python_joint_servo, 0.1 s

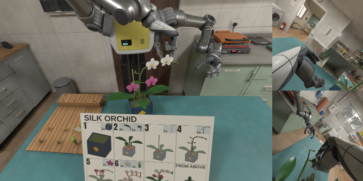R joints 127 42 -113 104 -33 23 133, 501 120 338, 23 5 -97, -6 100 3, 8, tips 16 33 134, 16 68 135, 7 47 79, -11 44 71. L joints -44 71 12 141 55 -1 86, 423 353 200, 34 -90 -26, -93 -36 0, 61, tips 12 -12 134, 25 -90 135, 6 -89 135, -11 -44 71. Torso joints 775. Base. Camera 1025 -40 593, -78 4 -63, 8 100 -5
right.servo_j([2.217, 0.741, -1.969, 1.811, -0.571, 0.406, 2.330])
right.gripper.move(0.008)
right.move_thumb(0.016, 0.033, 0.134)
right.move_index(0.016, 0.068, 0.135)
right.move_middle(0.007, 0.047, 0.079)
right.move_ring(-0.011, 0.044, 0.071)
left.servo_j([-0.766, 1.236, 0.213, 2.453, 0.958, -0.023, 1.500])
left.gripper.move(0.061)
left.move_thumb(0.012, -0.012, 0.134)
left.move_index(0.025, -0.090, 0.135)
left.move_middle(0.006, -0.089, 0.135)
left.move_ring(-0.011, -0.044, 0.071)
torso.move(0.775)
base.move(0.000, 0.000, 0.000)

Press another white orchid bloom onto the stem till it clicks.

right.servo_j([2.227, 0.748, -1.962, 1.804, -0.561, 0.425, 2.328])
right.move_thumb(0.015, 0.033, 0.134)
right.move_middle(0.007, 0.047, 0.081)
left.move_thumb(0.013, -0.012, 0.134)
